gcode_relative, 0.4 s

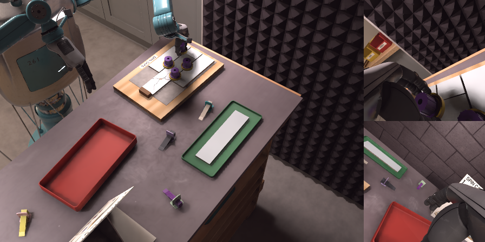R 508 -27 250, 0 0 -100, 100 0 0, 96, tips 15 -12 123, 21 106 124, 4 106 125. L 481 411 74, -1 2 -100, 49 -87 -2, 40, tips 15 -18 124, 24 -73 125, 7 -72 125. Base. Camera 1371 -375 1130, -47 40 -79, 69 73 -3

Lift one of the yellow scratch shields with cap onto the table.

T2 G91 G1 X74.0 Y21.2 Z11.3 A-0.4 B-0.2 C-37.9 S25.1
T2 M100 (thumb) 0.7 -1.5 -0.9
T2 M100 (middle) 0.3 0.2 -1.0
